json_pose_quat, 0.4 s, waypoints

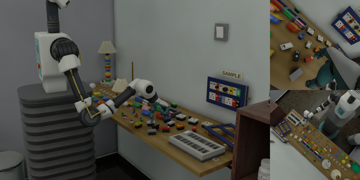R 466 -289 97, 0 0 -100, 98 22 0, 80, tips 15 -1 124, 24 94 125, 6 94 126, -10 40 66, -21 39 60. Base. Camera -270 -1620 682, 39 88 -27, 91 -41 -1
{"arm": {"position": [0.466, -0.289, 0.097], "rotation": [0.000, -0.626, -0.780, 0.000], "gripper": 0.080, "thumb": [0.015, -0.001, 0.124], "index": [0.024, 0.094, 0.125], "middle": [0.006, 0.094, 0.126], "ring": [-0.010, 0.040, 0.066], "little": [-0.021, 0.039, 0.060]}, "base": [0.000, 0.000, 0.000]}

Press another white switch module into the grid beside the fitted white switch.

{"arm": {"position": [0.467, -0.290, 0.096], "rotation": [0.000, -0.624, -0.782, 0.001], "middle": [0.006, 0.094, 0.125]}, "base": [0.019, 0.050, 0.206]}
